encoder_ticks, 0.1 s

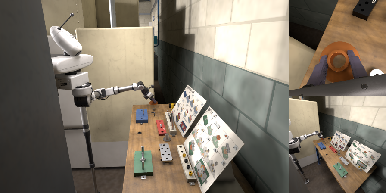R joints -105 78 81 85 121 63 -29, 593 624 70, 42 47 -77, 74 -67 0, 42. Torso joints 633. Camera 1011 -1083 699, -27 91 -32, 96 28 -3
850,2933,2968,3011,3423,2759,1722,42,633

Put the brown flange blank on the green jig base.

825,2954,2949,3109,3396,2795,1716,32,633
